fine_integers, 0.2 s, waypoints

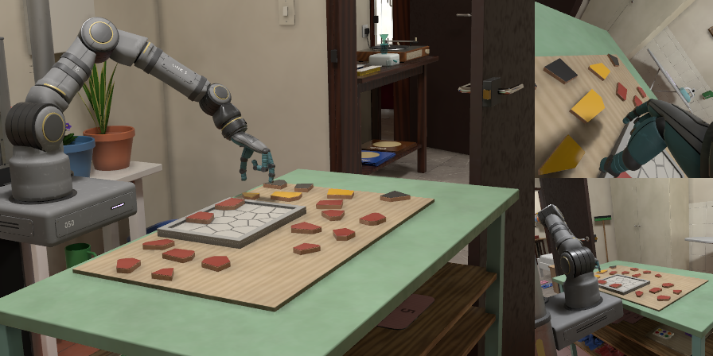R 387 385 74, 2 -7 -100, 100 5 2, 42, tips 12 2 104, 13 77 106, 5 37 61. Base. Camera 1463 -1305 552, -51 83 -23, 85 52 -4
38703,38526,7436,21256,22252,-531,4210,1232,188,10438,1259,7651,10564,531,3665,6087,0,0,0

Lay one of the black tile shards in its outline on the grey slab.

41011,47508,7278,21068,24047,1129,4251,1235,122,10438,1263,7677,10562,532,3668,6173,1,-15,-1
